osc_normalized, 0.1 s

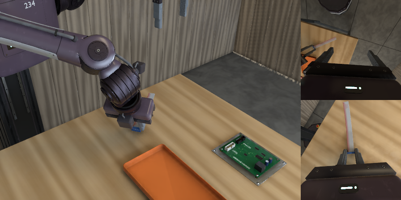R 575 17 24, -19 41 -89, 91 42 -1, 24. L 481 282 213, 0 0 -100, 0 100 0, 110. Camera 1022 -454 570, -52 62 -58, 76 65 0

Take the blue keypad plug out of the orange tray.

[-0.001, -0.002, -0.005, 0.000, 0.000, 0.000, 0.17, 0.008, -0.011, -0.006, -0.003, 0.003, -0.056, -0.27]
